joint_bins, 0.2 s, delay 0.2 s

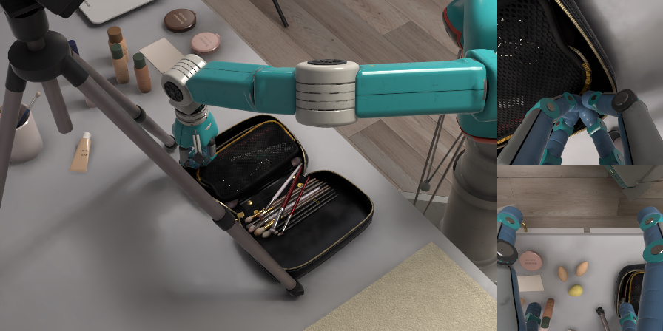R joints 107 39 -73 84 107 -97 -21, 477 -77 248, 0 0 -100, 0 100 0, 126, tips 0 -73 123, 72 0 123, 0 72 123, -72 0 123. L joints 99 47 -112 64 -61 66 92, 597 290 51, 0 0 -100, 42 91 0, 5, tips 0 11 122, 4 0 123, 0 -8 123, -7 0 122. Torso joints 333. Camera 261 1191 1175, 16 -62 -77, -98 -20 -5

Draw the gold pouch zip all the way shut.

128 128 128 128 128 128 128 255 128 128 128 128 128 128 128 128 128 128 128 128 131 126 128 139 124 128 122 0 128 128 128 128 128 128 128 128 128 128 128 128 128
